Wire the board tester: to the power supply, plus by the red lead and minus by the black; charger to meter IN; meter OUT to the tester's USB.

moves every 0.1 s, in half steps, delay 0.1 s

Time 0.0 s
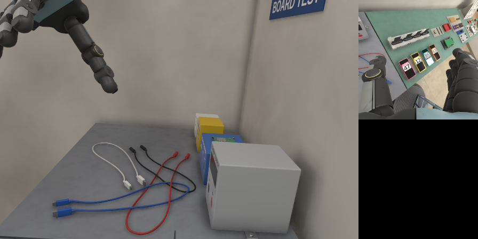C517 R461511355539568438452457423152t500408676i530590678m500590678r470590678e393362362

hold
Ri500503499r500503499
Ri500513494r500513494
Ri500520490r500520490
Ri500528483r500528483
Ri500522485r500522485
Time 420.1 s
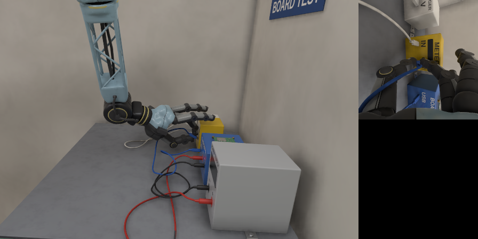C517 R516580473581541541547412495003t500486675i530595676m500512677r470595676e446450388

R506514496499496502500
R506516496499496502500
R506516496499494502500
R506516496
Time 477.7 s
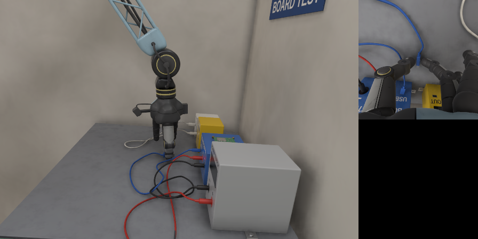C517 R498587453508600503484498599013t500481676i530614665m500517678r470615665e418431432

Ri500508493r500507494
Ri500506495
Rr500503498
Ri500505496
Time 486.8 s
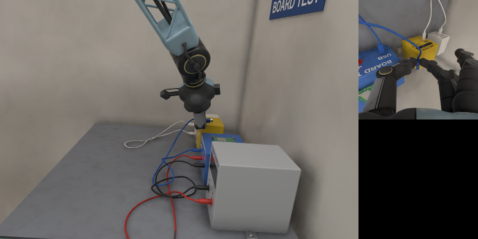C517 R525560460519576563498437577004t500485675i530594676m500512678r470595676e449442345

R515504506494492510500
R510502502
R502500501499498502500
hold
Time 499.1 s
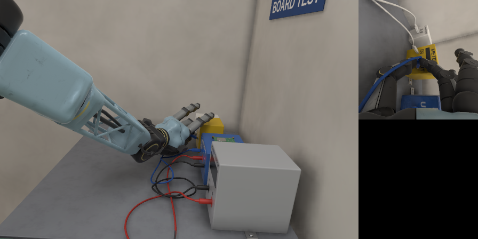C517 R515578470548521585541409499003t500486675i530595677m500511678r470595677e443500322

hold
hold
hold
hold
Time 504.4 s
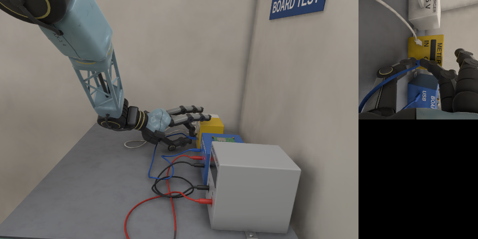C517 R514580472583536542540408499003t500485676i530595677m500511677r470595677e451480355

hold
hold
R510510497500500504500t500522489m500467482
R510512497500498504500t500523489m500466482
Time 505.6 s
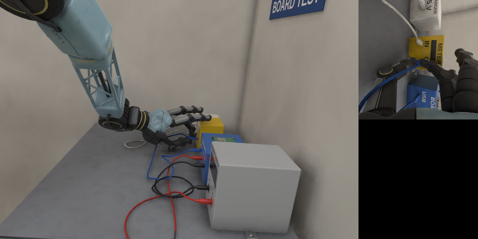C517 R514581472581537545541409501003t500486676i530595677m500512677r470595677e451479354

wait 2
Rt500524487m500462479
R512514498t500525487
R512516498500500506500
hold
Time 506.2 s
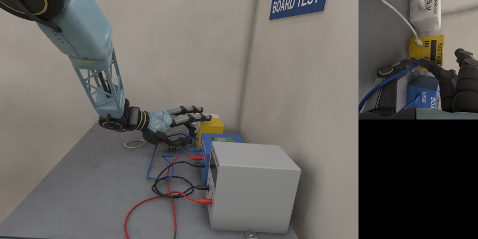C517 R515581472581537545541409501003t500486676i530595677m500512677r470595677e451479353

R512518498
hold
R512520498500500506500
hold
hold
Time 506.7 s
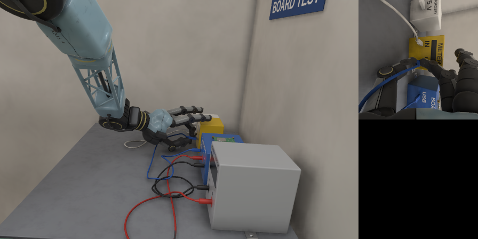C517 R514581472581537546542409501003t500486675i530595677m500512677r470595677e451479353

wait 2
R513520499t500526486m500459477
hold
Rm500459476
R514518497
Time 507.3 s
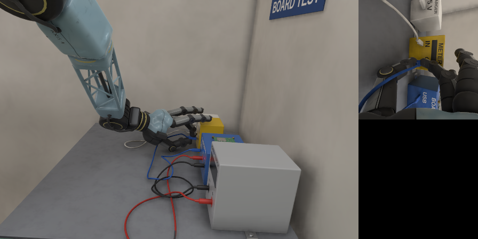C517 R515581472581537546542409501004t500487675i530595677m500513677r470595677e451479353

Re500508496
R515518500
R516518498
hold
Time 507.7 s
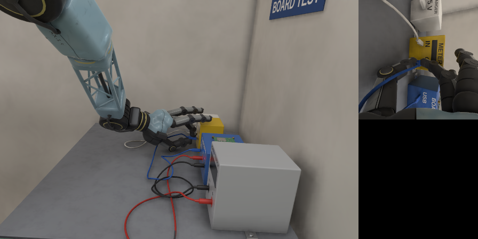C517 R515581472581538546542409501003t500487675i530595677m500514677r470595677e451480353

hold
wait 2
R516516498500500506500t500526486m500457475
R518516498
R519516497498498506500
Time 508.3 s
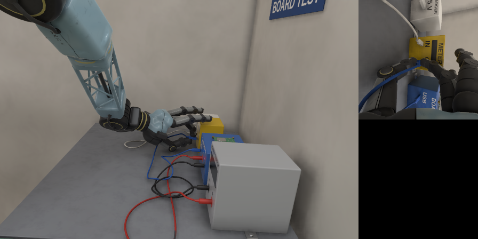C517 R515581472580538546542409501003t500487675i530595677m500513677r470595677e451479353

hold
hold
R520516499500500506500
R520516497
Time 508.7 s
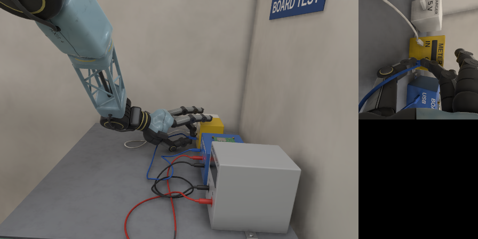C517 R515581472580538547542409502003t500487675i530595677m500513677r470595677e451478352

hold
hold
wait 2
R520518497502500505500
R520518497504500506500
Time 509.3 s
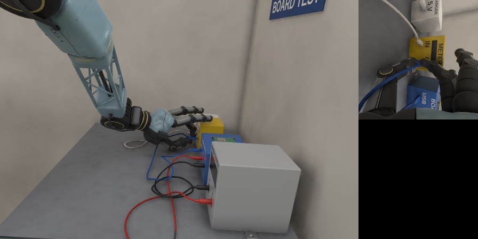C517 R515581472579539547543410502003t500487675i530595677m500513677r470595677e451479352

R520518497503502508500
R520518497503502508500
R519518497504502506500
R519520497504500506500
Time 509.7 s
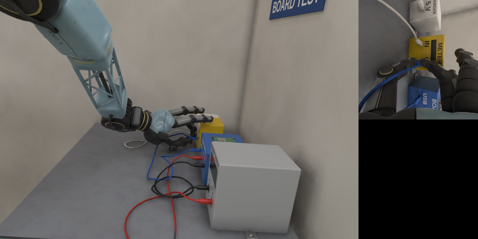C517 R515581472579538548544410499003t500487675i530595677m500513677r470595677e451480350

R518520498503500508500
R516520498503502508500
R516520498
hold
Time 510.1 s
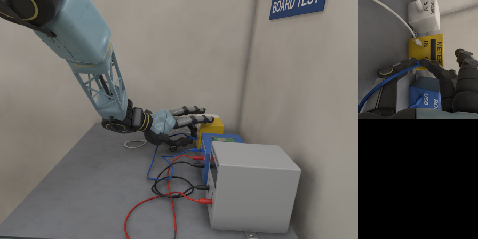C517 R515581472579537550545411495003t500487675i530595677m500514677r470595677e451481349

hold
hold
R518520498
R518522498499500504500
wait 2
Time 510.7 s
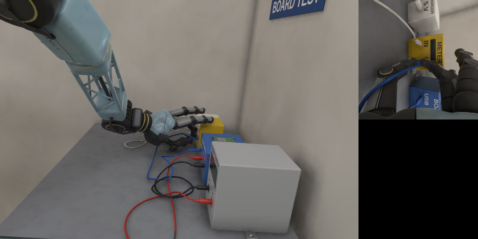C517 R515581472579536550544410496003t500487675i530595677m500514677r470595677e451482349

R518522498499502504500
hold
R520522497
R520522497500500504500
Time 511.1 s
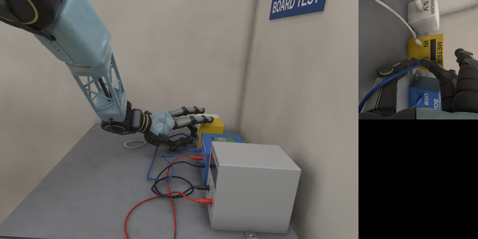C517 R515581472579536549543410496003t500487675i530595677m500514677r470595677e451482349

hold
hold
Rm500456474
R520522499498502506500t500527485m500455473
R522522500498504506500
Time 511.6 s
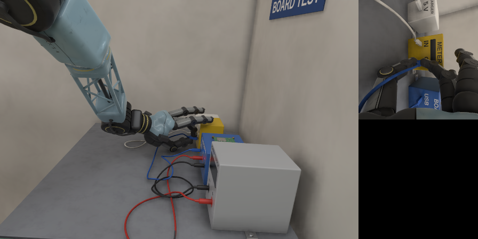C517 R516581472579535550543410495003t500487675i530595677m500514677r470595677e451483349

Rm500454473
R520522499497502507500
hold
hold
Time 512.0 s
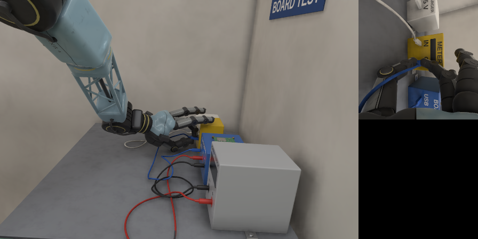C517 R516581472580536548543410496003t500487675i530595677m500514677r470595677e451482350

R518522498500500504500
hold
hold
R518522498500502506500
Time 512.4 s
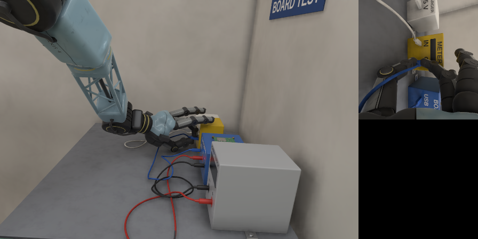C517 R516581472580535549542410495003t500487675i530595677m500514677r470595677e451483350

hold
hold
R514520497t500525487m500457476
R512518498t500523488m500460478
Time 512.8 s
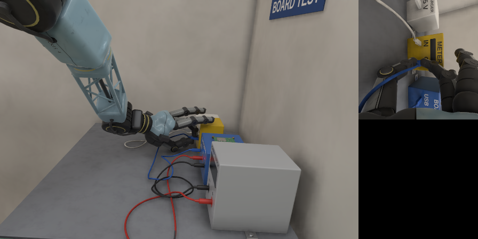C517 R516581472580535548542410495003t500487675i530595677m500514677r470595677e451483350

R507516499t500521489m500462480e499508497
R505514498m500463481
R504512500t500520490m500464482
R503510499
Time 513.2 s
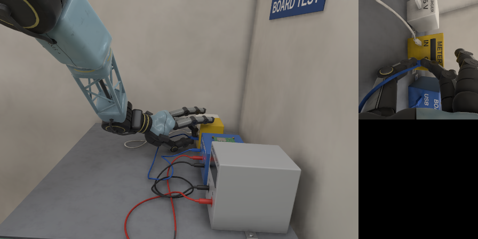C517 R516581472580535548543410495004t500487675i530595677m500514677r470595677e451483349

Rt500519491m500465483
hold
Rm500466483
R503510499499500502500
hold
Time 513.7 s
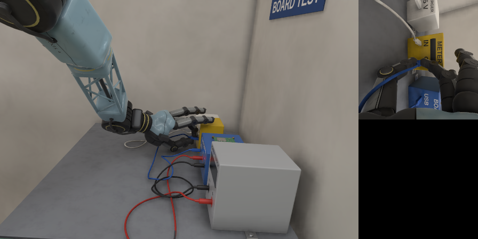C517 R516581472580536548543410495004t500487675i530595677m500514677r470595677e451483349

hold
R503508499t500517491m500469485
R500506500t500515493m500472488
R500504500t500513494m500475490
R498502499t500512495m500476491
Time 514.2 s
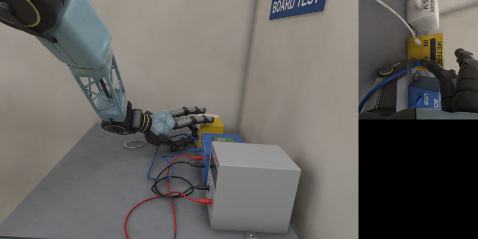C517 R516581472580536548543410495004t500486675i530595677m500514677r470595677e451483349

Rt500512495m500478492
R497504501t500511495m500479492
R497504501m500480492
Rt500511495
Rm500481492
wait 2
R496504500m500481493
Rt500510496
hold
Rt500510495
R496504500
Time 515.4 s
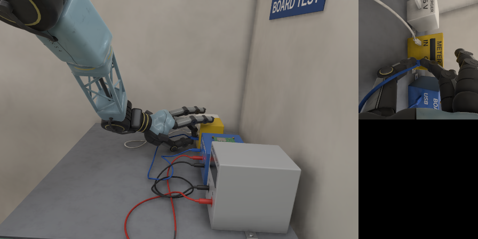C517 R516581471580536548543410495005t500485676i530595677m500513678r470595677e451482349

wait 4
R497502501t500509496i500503498m500484493r500503498
R498500499t500502498i500514492m500493497r500514492
Rt500495499i500517491m500503499r500524486
R497500501t500493500i500522486m500507500r500521487
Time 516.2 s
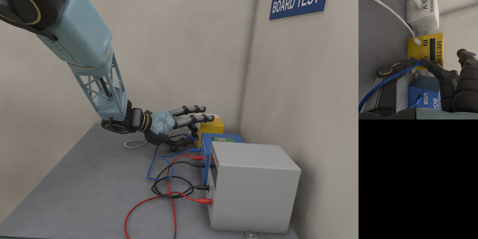C517 R516581471580536548543410495008t500483676i530606671m500514678r470608670e451482349

R497498501501500503500t500494500i500518487m500507500r500516489
R497498501t500495501i500513490m500506501r500509492
Rt500496500m500502500
R498500499499498502500r500503497
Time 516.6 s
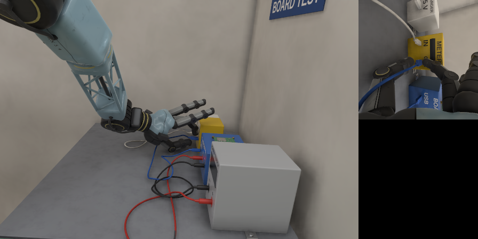C517 R516581471580537548544411495021t500477676i530624657m500521678r470621660e451482349

Rr500503497
R500498500500500500500r500503497
Rr500503497
Rt500501500r500503497
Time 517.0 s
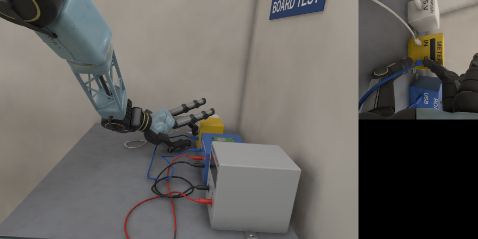C517 R515581471579537548545411495022t500475676i530625657m500520678r470620661e451481349

R501500498r500503497
R500500494t500502500
R499498487497500501500r500503497
R499498480r500503497
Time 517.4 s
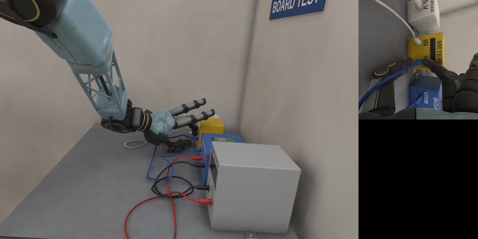C517 R515580470579538548545411496020t500477676i530625657m500520678r470618663e451480348

R499496476495500502500t500501500r500503497
R496496473493500501500r500503497
R495490474493500501500r500504496
R494480476497500503500
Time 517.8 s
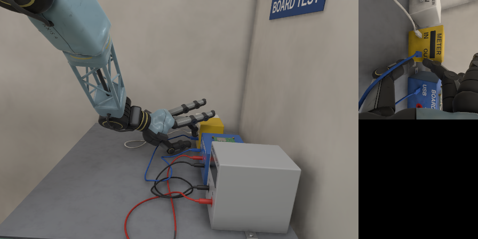C517 R515579464579541547546411500020t500478676i530625657m500520678r470615665e451475345

R490466481498500506500r500506495e501462477
R482448486499500508500e501446477
R475442492498500510500
R484462496497500507500r500505496
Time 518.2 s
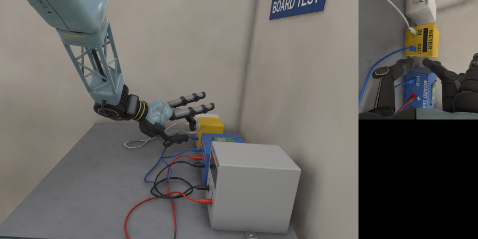C517 R511569461576545546551414501019t500478676i530625657m500520678r470618663e451464341

R496488499r500505496
Rr500505496
Rr500504496
Rr500503497
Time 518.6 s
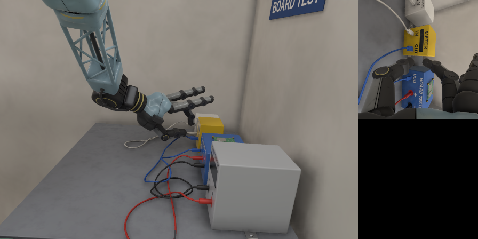C517 R510568461576547546552415501019t500478676i530625657m500520678r470622659e451461341

hold
R496494499496498499500t500498500m500501500
R491486496492494499500
R488478493487490499500t500496500m500504500
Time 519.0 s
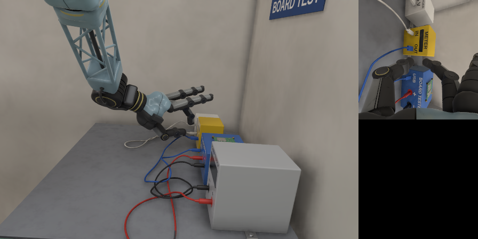C517 R509567461575548546552414505021t500477676i530625657m500521678r470624657e451458341

R485472490484488498500
R482468491479484498500t500497500m500503500e491426507
R480466490477484497500t500496500m500504500
R479464487475482499500
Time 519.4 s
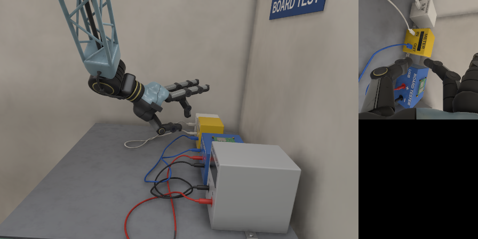C517 R506560459571553547548415523029t500473676i530625657m500525678r470625657e449443343

R477462487475480499500t500495500m500505500
R478462485473480498500t500497500m500503500
R478464485471480497500t500495500m500505500
R476466484471478497500t500497500m500503500
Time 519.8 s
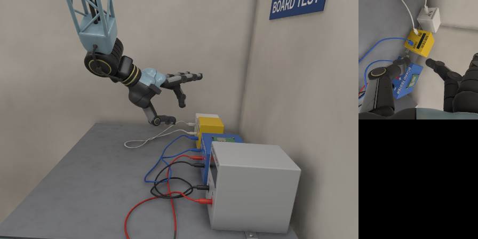C517 R500553456565561546541422546038t500469676i530625657m500530678r470625657e444422350

R476468484470478499500t500494500m500505500
R477472482468478498500t500497500m500502500
R479474483469478496500t500495500m500505500
R479478483469478496500t500498500m500502500e451426554
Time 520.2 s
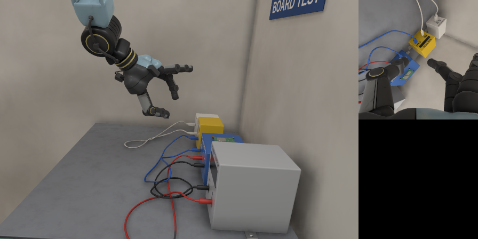C517 R495547452558569542530434569047t500464676i530625657m500534678r470625657e435403359

R481480482468478498500t500495500m500505500e449432557
R483482483470480499500t500497500m500502500e448438561
R483484484473480498500t500494500m500505500
R483486484473482498500t500497500m500502500
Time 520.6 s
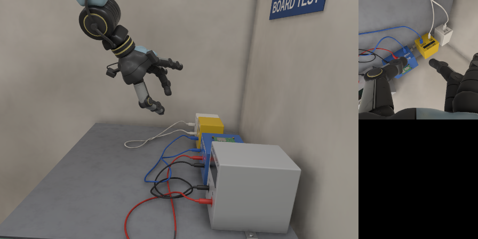C517 R491543448553577536516450585055t500460676i530625657m500538678r470625657e425391371

R483486484473482498500t500495500m500505500
R484488487475484497500t500498500m500502500
R486492486479486498500t500495500m500505500
R490494487481488499500t500497500m500503500
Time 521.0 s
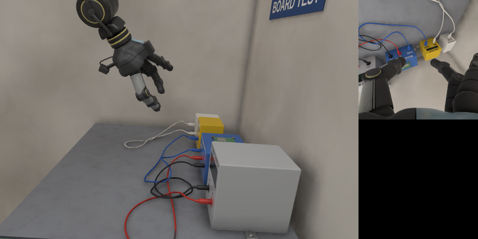C517 R487541445550582528503465594062t500456676i530625657m500542678r470625657e415383383

R491494490484488498500t500494500m500505500
R491494494487492499500t500492500m500507500
hold
R500498500498500499500
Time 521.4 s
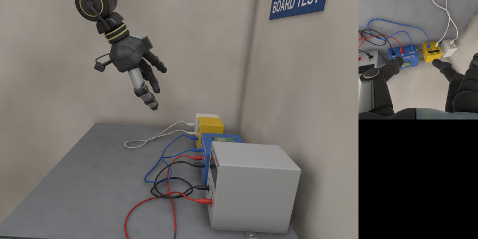C517 R485540443549584524497474596076t500449676i530625657m500548678r470625657e409380390

Rt500498500m500502500
R500500500
hold
hold
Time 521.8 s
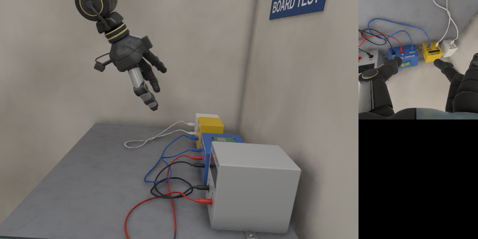C517 R485540443549584524497474596079t500448676i530625657m500550678r470625657e409380390

hold
hold
hold
hold
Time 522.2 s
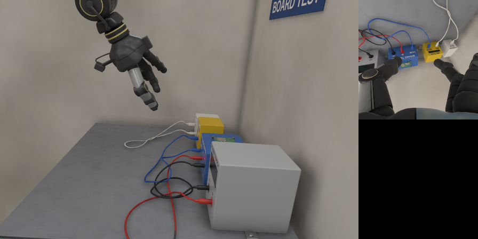C517 R485540443549584524497474596079t500448676i530625657m500550678r470625657e409380390

done
